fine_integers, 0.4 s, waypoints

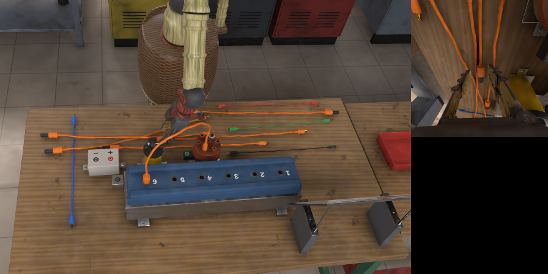R 508 -136 869, -20 -28 -94, 98 -3 -20, 45. Base. Camera 1589 -351 2262, -59 21 -78, 20 97 11
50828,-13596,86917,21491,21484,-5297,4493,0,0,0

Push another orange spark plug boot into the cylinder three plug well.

50802,-13773,86022,21540,21431,-5328,2804,-15,10,0
